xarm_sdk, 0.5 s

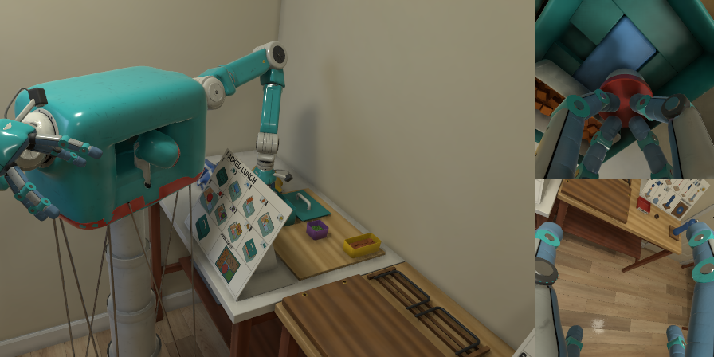R 317 -351 530, 57 52 -63, 65 -76 -5, 126, tips 0 -73 123, 72 0 123, 0 72 123, -72 0 123. L 137 472 85, -2 1 -100, 89 -46 -2, 15, tips 0 15 123, 15 0 123, 0 -14 122, -14 0 122. Base. Camera 891 -693 879, -48 75 -46, 82 57 9
right.set_servo_cartesian([316.9, -351.2, 530.2, -175.8, -50.7, 37.1])
right.set_gripper_position(850)
right.move_thumb(0.0, -72.6, 123.2)
right.move_index(72.4, 0.0, 123.3)
right.move_middle(0.0, 72.4, 123.3)
right.move_ring(-72.4, 0.0, 123.3)
left.set_servo_cartesian([136.9, 472.5, 85.0, -178.8, 0.2, 62.5])
left.set_gripper_position(102)
left.move_thumb(0.0, 15.0, 123.1)
left.move_index(15.0, 0.0, 123.0)
left.move_middle(0.0, -13.5, 121.8)
left.move_ring(-14.4, 0.0, 122.4)
base.move(0.0, 0.0, 0.0)

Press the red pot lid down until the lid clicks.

right.set_servo_cartesian([316.6, -351.6, 530.2, -175.8, -50.8, 37.1])
right.move_ring(-72.3, 0.0, 123.3)
left.set_servo_cartesian([136.7, 472.3, 77.3, -179.3, 0.3, 63.0])
left.set_gripper_position(106)
left.move_thumb(0.0, 14.9, 123.0)
left.move_index(15.0, 0.0, 123.9)
left.move_middle(0.0, -14.5, 122.9)
left.move_ring(-14.2, 0.0, 123.2)
